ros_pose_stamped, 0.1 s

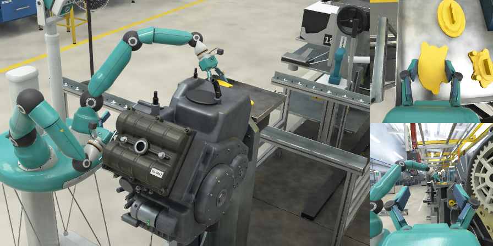R 419 -13 1232, 1 89 46, 100 0 -1, 96. L 531 553 1210, 67 -7 -74, -10 -99 0, 60. Camera 1576 -1288 2133, -49 73 -47, 82 57 4
right_pose: {position: {x: 0.4189, y: -0.0128, z: 1.2320}, orientation: {x: -0.371, y: -0.365, z: -0.603, w: 0.605}}
right_gripper: {position: 0.0957}
left_pose: {position: {x: 0.5309, y: 0.5531, z: 1.2102}, orientation: {x: 0.930, y: -0.048, z: 0.363, w: 0.018}}
left_gripper: {position: 0.0601}

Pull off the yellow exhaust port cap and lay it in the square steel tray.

right_pose: {position: {x: 0.4189, y: -0.0126, z: 1.2320}, orientation: {x: -0.370, y: -0.366, z: -0.602, w: 0.605}}
left_pose: {position: {x: 0.5316, y: 0.5531, z: 1.2089}, orientation: {x: 0.932, y: -0.048, z: 0.359, w: 0.018}}
left_gripper: {position: 0.0783}
